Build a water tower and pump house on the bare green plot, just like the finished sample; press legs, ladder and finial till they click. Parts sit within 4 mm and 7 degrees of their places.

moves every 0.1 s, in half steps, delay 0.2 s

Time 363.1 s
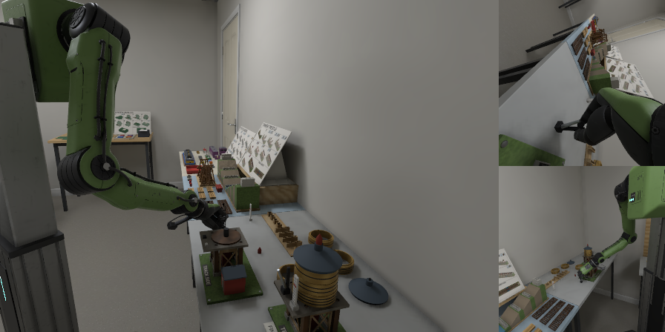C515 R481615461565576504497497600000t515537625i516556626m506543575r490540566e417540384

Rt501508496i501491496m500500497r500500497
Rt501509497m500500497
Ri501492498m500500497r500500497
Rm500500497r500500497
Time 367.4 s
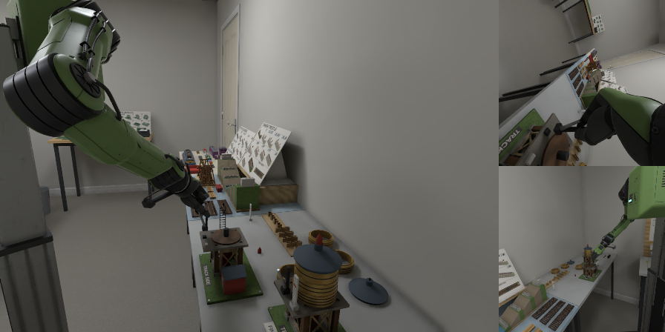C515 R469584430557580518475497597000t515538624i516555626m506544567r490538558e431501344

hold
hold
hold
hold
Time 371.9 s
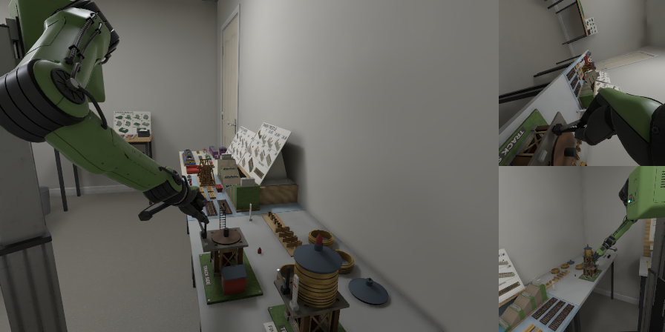C515 R469587429557578525474489596000t514538624i516555626m506544567r490538558e427504344

R499502497
R499502497
hold
hold
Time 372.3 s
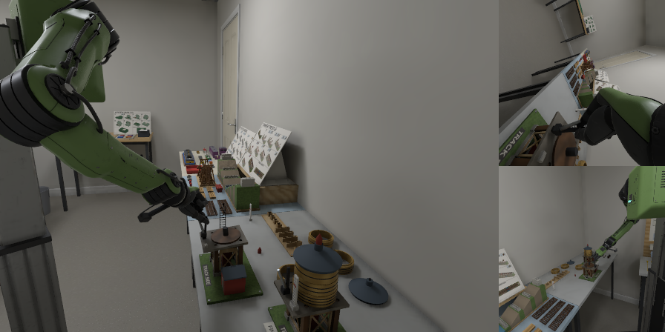C515 R469588429558578525475488596000t514538624i516555626m506544567r490538558e425505344

hold
R501492503497498503500
R503484503494494504500
R505484504491494505500
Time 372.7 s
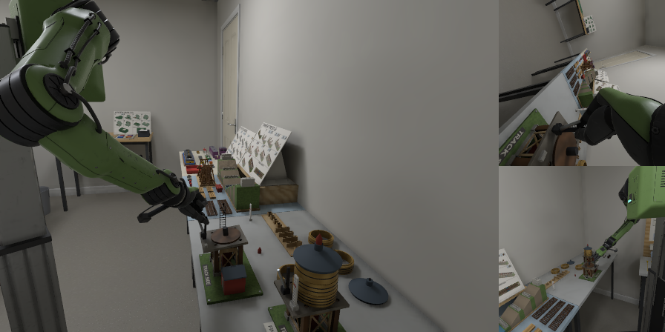C515 R469588429557578525475488596000t514538624i516555626m506544567r490538558e426504344

R503488503494494504500
R500490504495496502500
R499494502496498500500
R499496502
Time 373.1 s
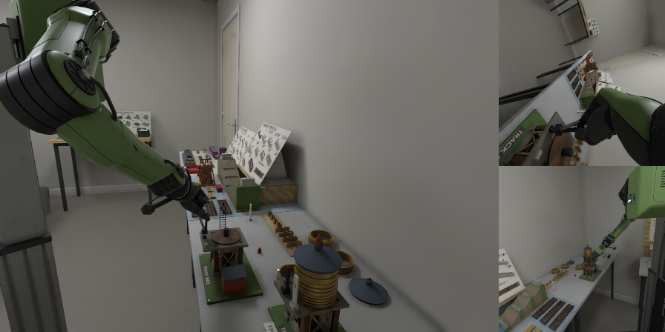C515 R470585429554581524471492595000t514538624i516555626m506544567r490538558e433499343

hold
hold
hold
R499504497504500502500
R498510495506500501500
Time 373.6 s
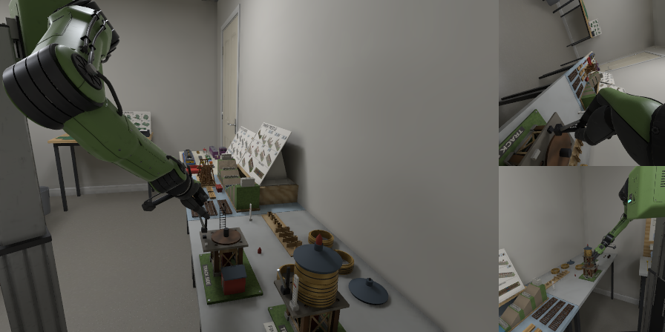C515 R470584430554581522471493595000t514538624i516555626m506544567r490538558e434498343

R496512494507502499500
R497512497505504498500
R498508499503504497500
R500504500503504497500
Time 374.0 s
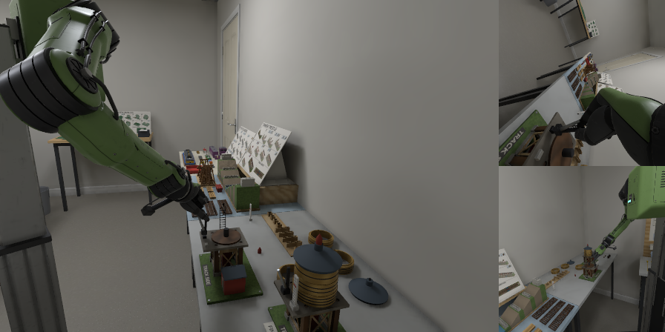C515 R469586429554580525471489595000t514538624i516555626m506544567r490538558e430501343

R502504501
R502504501501502498500
R501504503501502498500
R500502500
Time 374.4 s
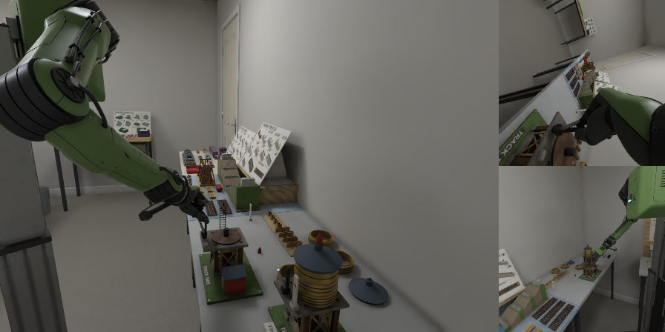C515 R470587429556579525474488596000t514538624i516555626m506544567r490538558e427503344

R498502499
R498502499
hold
hold
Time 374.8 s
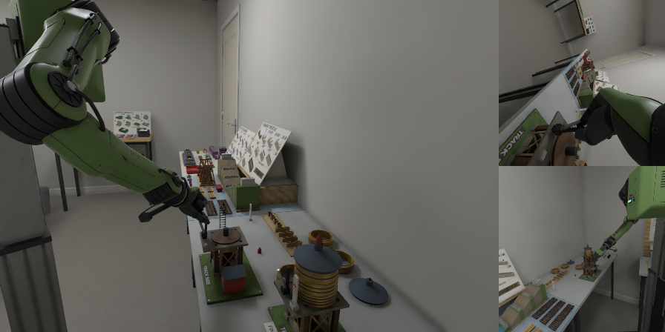C515 R469588429557578525474488596000t514538624i516555626m506544567r490538558e426504344

hold
R502492501497498503500
R503484503493496506500
R505482504493494506500
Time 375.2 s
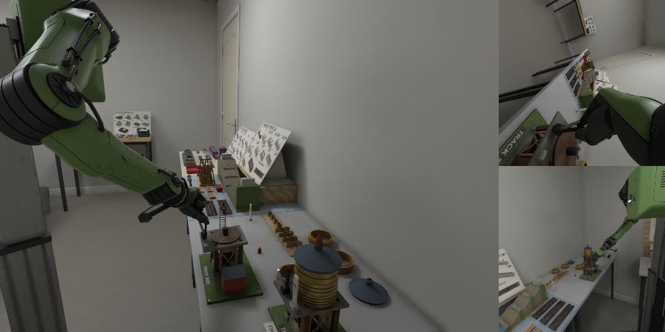C515 R469587429556579525474488596000t514538624i516555626m506544567r490538558e428503344

R503486503494494504500
R498488504495496502500
R498492504
hold
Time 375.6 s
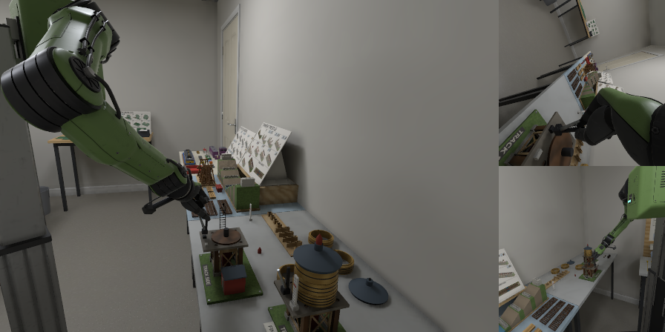C515 R470584429553582523471492595000t514538624i516555626m506544567r490538558e435498344

hold
hold
R495504498503500499500
R492508494503500497500
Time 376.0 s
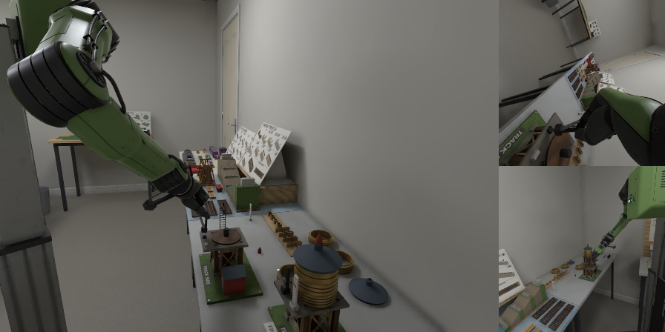C515 R470584430553582523470493595000t514538624i516555626m506544567r490538558e436498344

R492512494506502496500
R495512496506504496500
R500508500506504496500
R502504501
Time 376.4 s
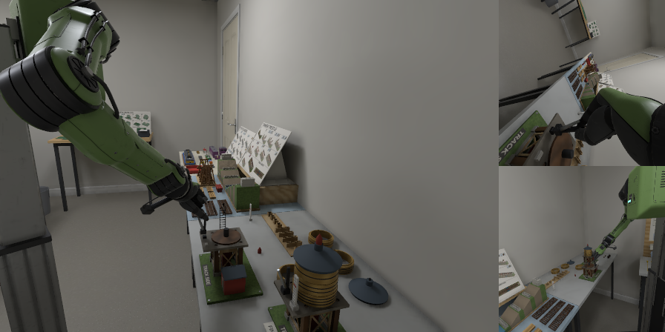C515 R469586429554580525471490595000t514538624i516555626m506544567r490538558e430501343

R502504501503504499500
R502504501
R499502502501502498500
R498502499
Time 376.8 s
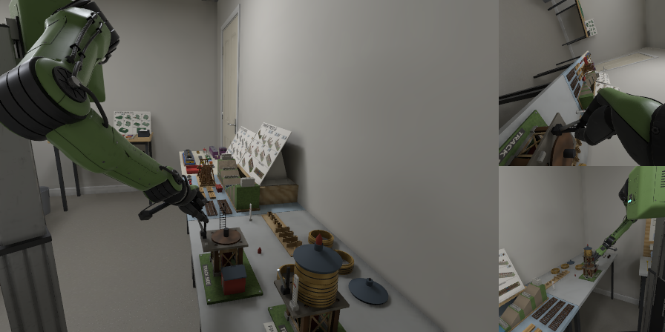C515 R469587429556579526473488596000t514538624i516555626m506544567r490538558e427503343

R498502499
R498502499
R500502500500502500500
hold
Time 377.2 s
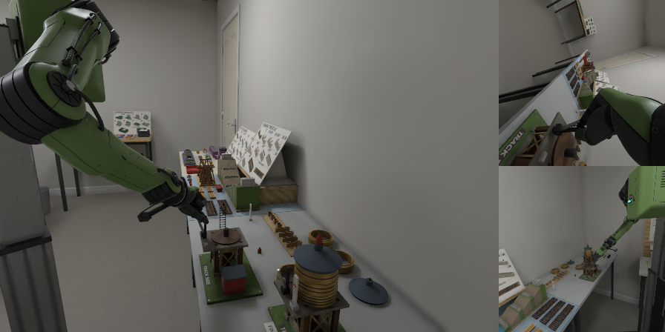C515 R469587429557578526474488596000t514538624i516555626m506544567r490538558e426504343

R500500500
hold
R500498500
R502492501497496503500
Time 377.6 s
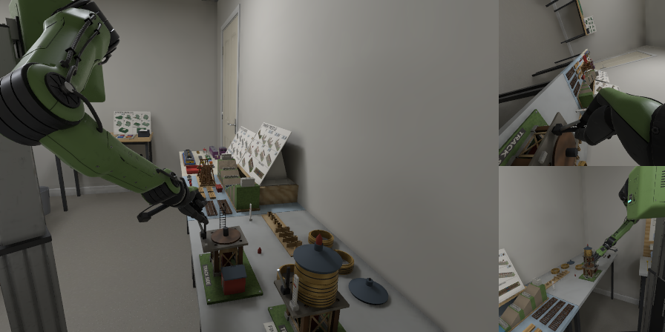C515 R469588429557578525474488596000t514538624i516555626m506544567r490538558e426504344

R503484503494494504500
R504484506494494504500
R503486503494494504500
R501490503495494502500
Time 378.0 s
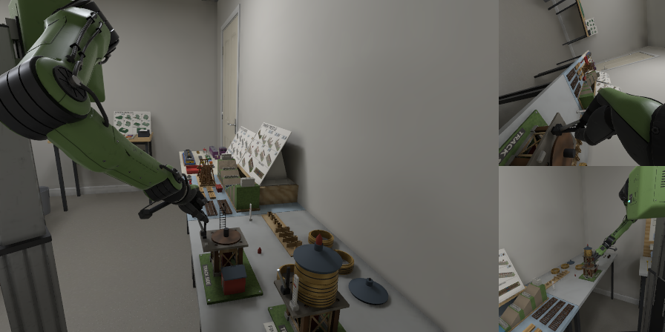C515 R469585429555580525472490595000t514538624i516555626m506544567r490538558e431500343

R501494503
R502496501497498501500
hold
hold
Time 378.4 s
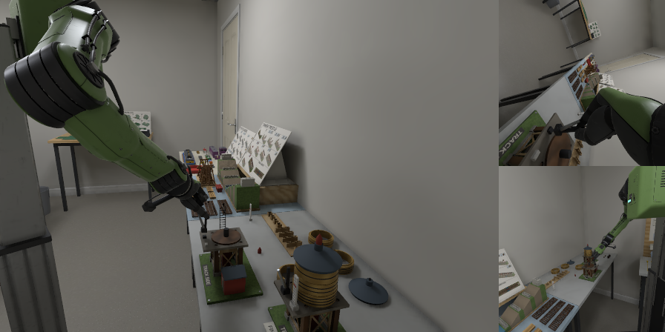C515 R469584430553581524469492595000t514538624i516555626m506544567r490538558e436497344

hold
R499500502
R497502501
R496508498504502500500
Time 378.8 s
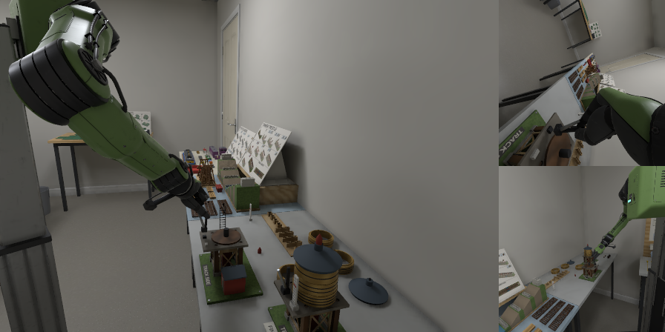C515 R470584429553582523469493595000t514538624i516555626m506544567r490538558e436497344

R494512493507504499500
R494514493508504497500
R495512496506504496500
R498510499503504497500
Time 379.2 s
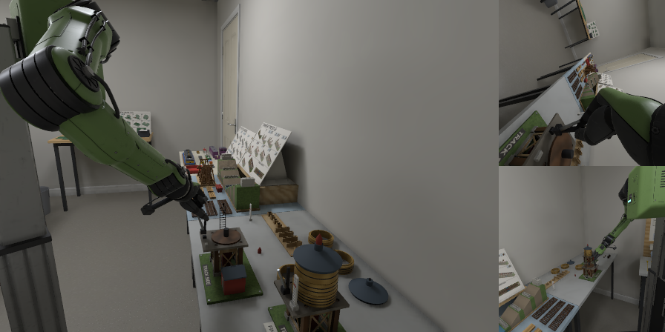C515 R469586429554580526471489595000t514538624i516555626m506544567r490538558e431500343

R502506501503504499500
R501504503503504499500
R501502503
R500502500501502498500
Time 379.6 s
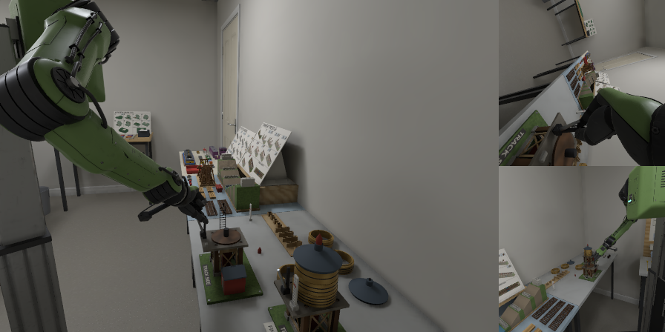C515 R469587429556579526473487595000t514538624i516555626m506544567r490538558e427503343

hold
R498502499
R500502500
hold
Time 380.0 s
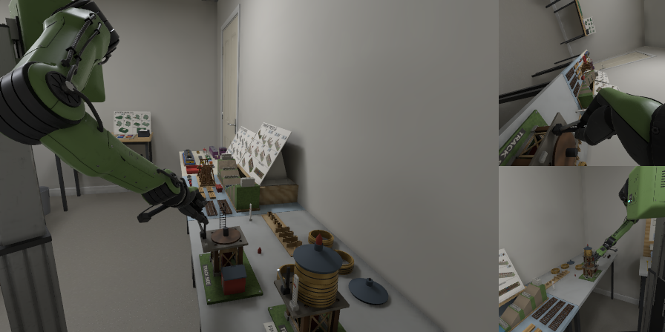C515 R469588429557578526474487596000t514538624i516555626m506544567r490538558e426504344

R500502500
hold
R500500500500500500500
hold
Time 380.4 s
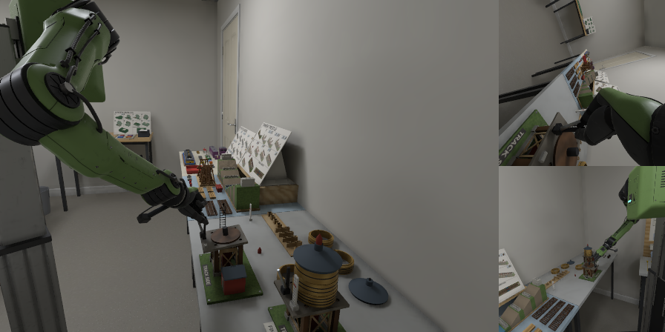C515 R469588428557578526474487596000t514538624i516555626m506544567r490538558e425505344

R502492501497498503500
R503484503493494506500
R505482504491494505500
R503486503492494503500
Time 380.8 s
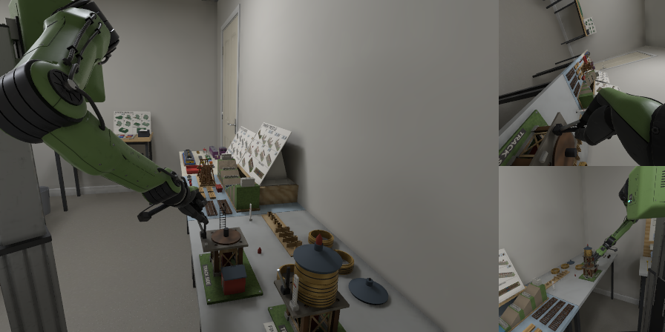C515 R469586429554580525472489595000t514538624i516555626m506544567r490538558e429502343

R501488503495496502500
R501490503496496500500
R501494503
hold
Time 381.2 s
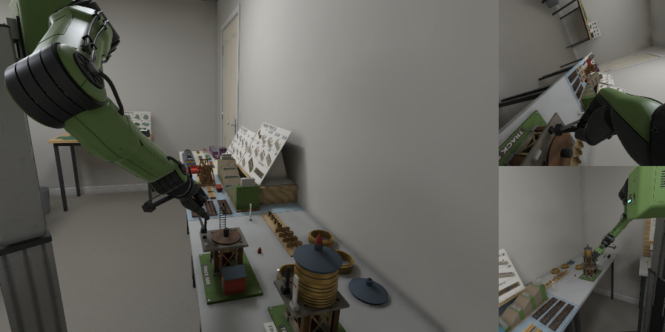C515 R469584429553582523469493595000t514538624i516555626m506544567r490538558e435497344

hold
R498508499505502498500
R495514496510504498500
R495514496510504498500
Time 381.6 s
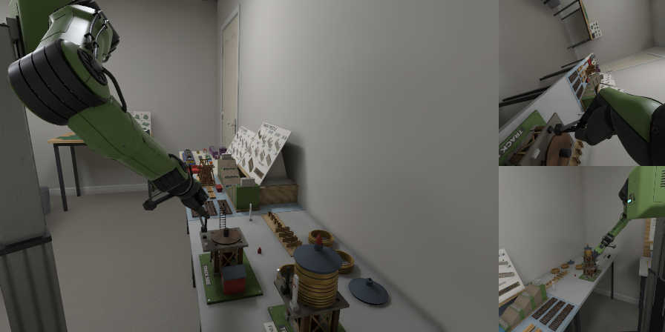C515 R469585429554581525470491595000t514538624i516555626m506544567r490538558e434498343

R496512498506504496500
R500510500503504497500
R501506503503504499500
R501502503501502498500
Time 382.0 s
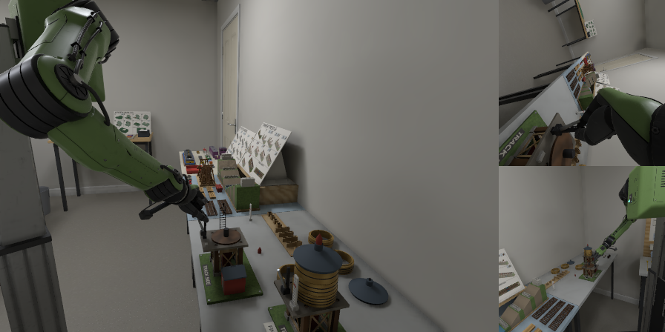C515 R469587429556579527472488595000t514538624i516555626m506544567r490538558e428503343

R501502503501502498500
R500504500501502498500
R500504500503502499500
R498502499
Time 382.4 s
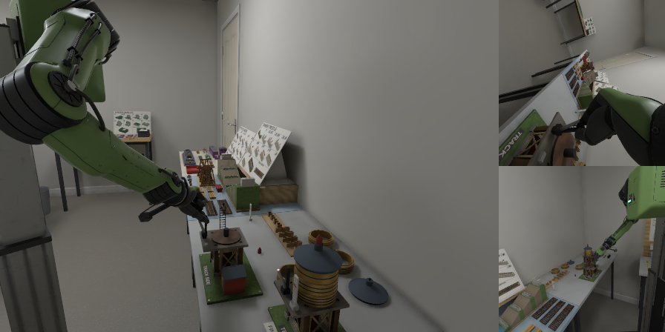C515 R469587429557578526474487596000t514538624i516555626m506544567r490538558e426504344

R498502499
hold
hold
hold
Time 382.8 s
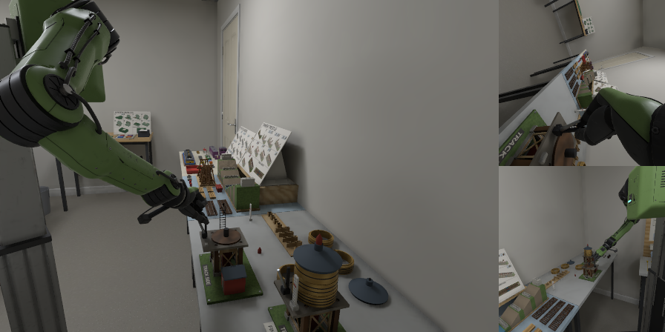C515 R469588429557577527474486596000t514538624i516555626m506544567r490538558e425505344

R500502500500502500500
R500504500
R498504499501502498500
hold
R500500500
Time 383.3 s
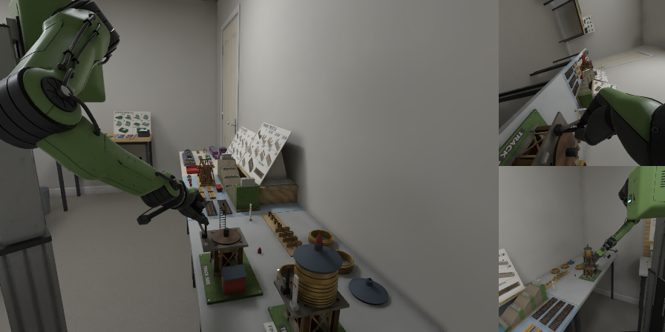C515 R469588429558577526475486596000t514538624i516555626m506544567r490538558e424506344

hold
hold
hold
Rt501504499i501496499
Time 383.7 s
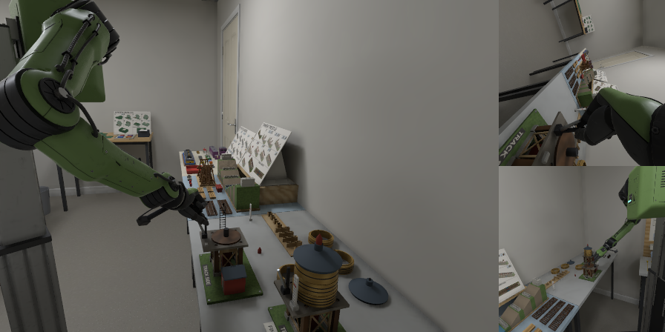C515 R469589429558577526475486596000t514538624i516555626m506544567r490538558e423506344

Rt499500500i500499500
Rt500498500i500501500
Rt500497500i500502500
Rt500497500i499504500
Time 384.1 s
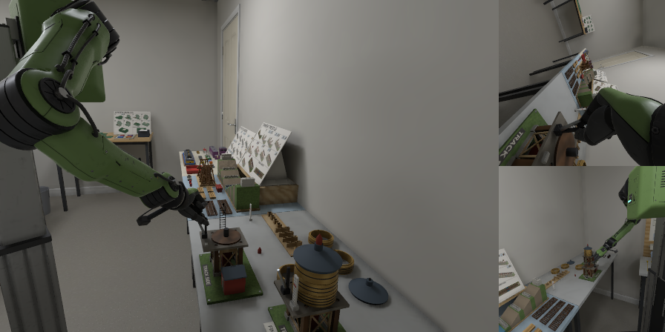C515 R469589429558577526475486596000t514536625i516556626m506544567r490538558e423506344

Rt500495500i499506500m500500502r500500502
Rt501498500i500504499m500499503r500501504
Ri500502499m500499504r500501505
Rm500499503r500501504
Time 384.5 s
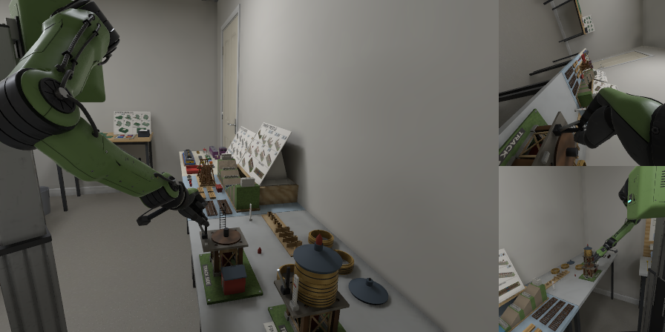C515 R469589429558577526475486596004t514532625i516560626m506543569r490538560e423506344

Rm500500502r500501503
Rm500500502r500501502
Rm500501502
R500494500497498501500
R502484501495492506500r500500501
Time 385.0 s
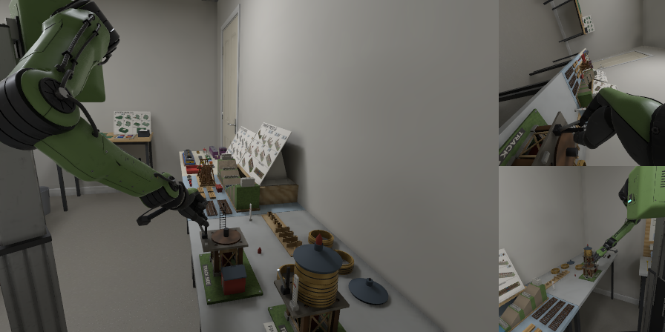C515 R469589429558577526475486596004t515533625i516561625m506543573r490540565e423506344

R503478499491490509500
R502478501487488509500
R502478501485488509500
R501478503484486506500
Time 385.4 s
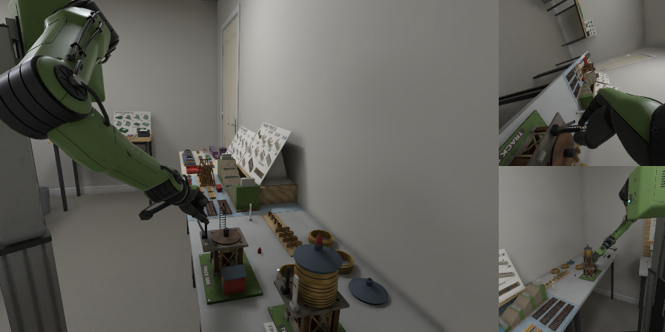C515 R469585428552582525470491595004t515533625i516561625m506543574r490540566e434498343

R501480503484486506500
R501486503487488505500
R501492503490492502500
hold
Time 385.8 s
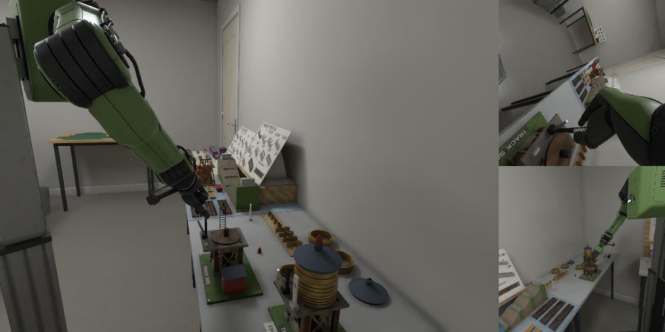C515 R469581429546586520461499592004t515533625i516561625m506543574r490540566e449487347

R498498499
hold
hold
B500500502
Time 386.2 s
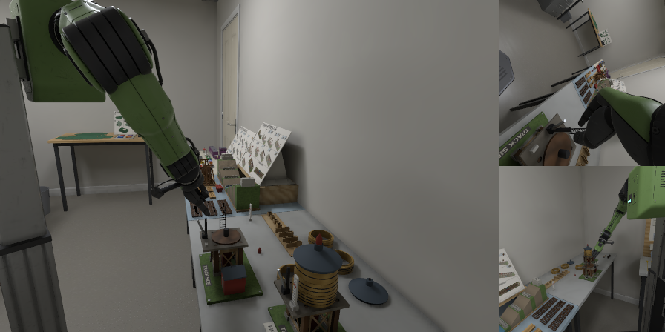C515 R469581429546587519459501591004t515533625i516561625m506543574r490540566e451486347

B500500509
B500500520
B500500531
R501498503 B500500540
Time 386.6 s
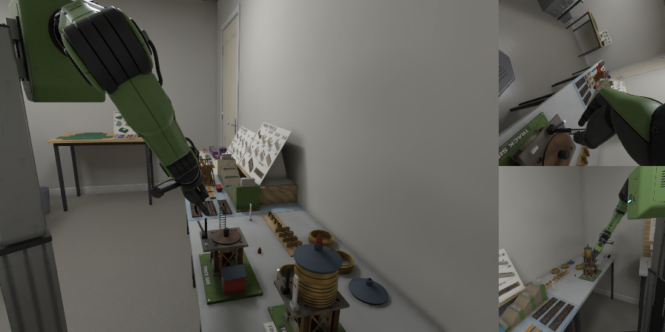C515 R469581430546587520458501591004t515533625i516561625m506543574r490540566e453486350

B500500549
B500500557
B500500564
B500500570
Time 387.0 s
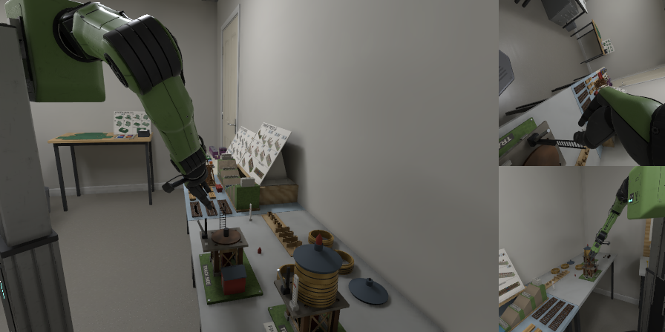C515 R469581444543587526447501585004t515533625i516561625m506543574r490540566e464486363

B500500575
B500500579
B500500581
B500500582
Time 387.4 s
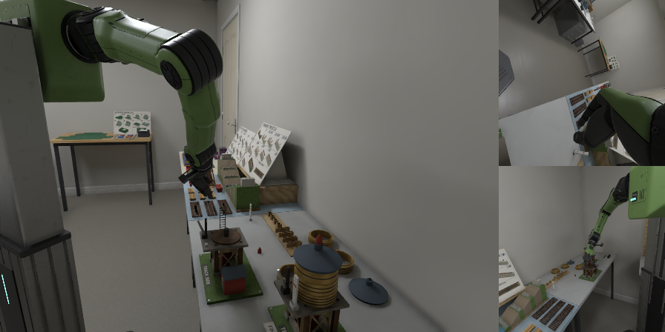C515 R465581466536587534430501572004t515533625i516561625m506543574r490540566e477486386

B500500582
B500500580
B500500577
B500500573
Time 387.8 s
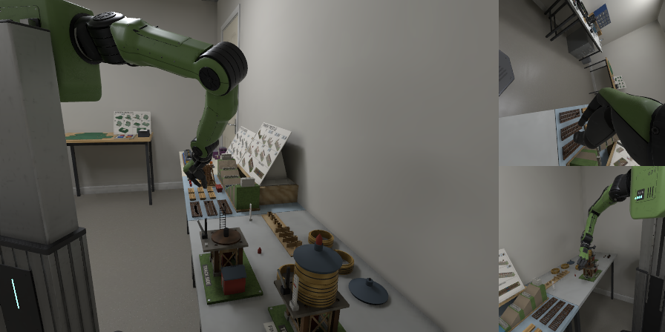C515 R455581489527587542415501553004t515533625i516561625m506543574r490540566e486486415

B500500566
B500500560
B500500552
B500500544
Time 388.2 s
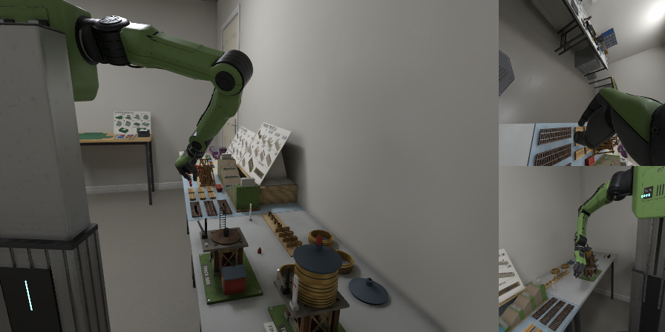C515 R440581508517587547405501532004t515533625i516561625m506543574r490540566e488486440

B500500534
B500500524
B500500514
R502500498
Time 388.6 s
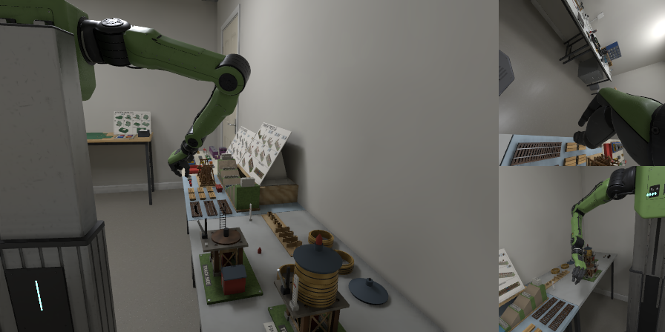C515 R432581516512587548403501522004t515533625i516561625m506543574r490540566e486486453

hold
hold
hold
hold
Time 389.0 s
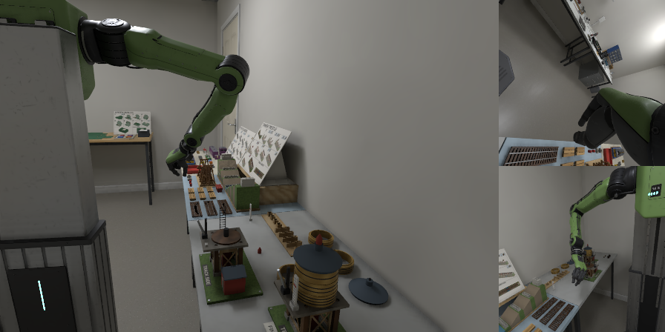C515 R431581516511587549402501521004t515533625i516561625m506543574r490540566e486486454

R507504503498508500500t500498500i499502500
R517510503494516501500t500496500i499503500
R525514503490522502500t500497500
R531518504490528502500i500502500
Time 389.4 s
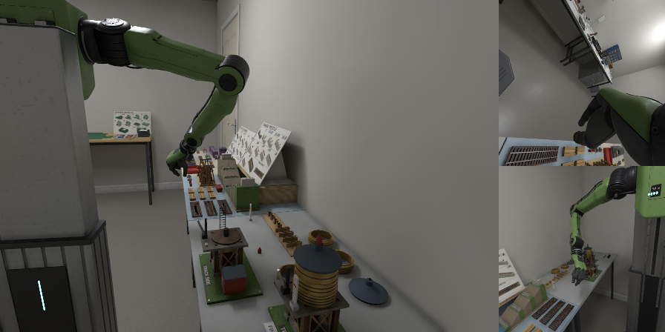C515 R433582517514588546403501526007t515531625i515562625m506543574r490540566e486487453

R538520507488532502500
R540520506488534502500
R542520506488536502500
R542520504489536504500
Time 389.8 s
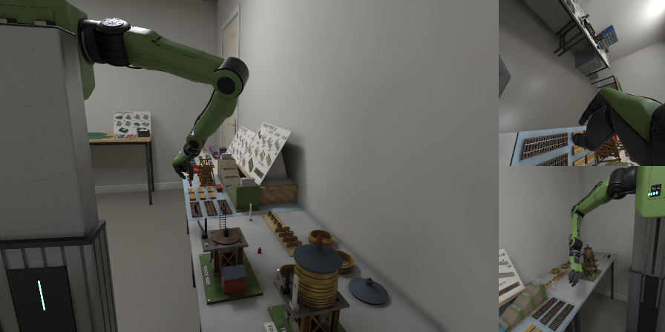C515 R440585517520591537410502544009t515530625i515564625m506544574r490540566e485488451

R544520503491536504500
R546520503491536504500
R546518503491536504500
R546518503493536504500
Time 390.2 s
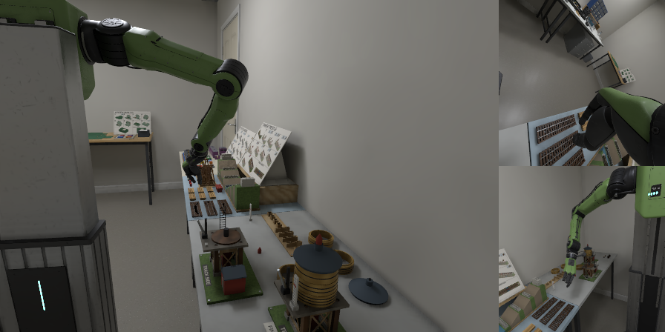C515 R451590518525594522427504568009t515530625i515564625m506544574r490540566e485490450

R545518501495536505500
R547518501495536505500
R551516498495536505500
R551516498495536505500
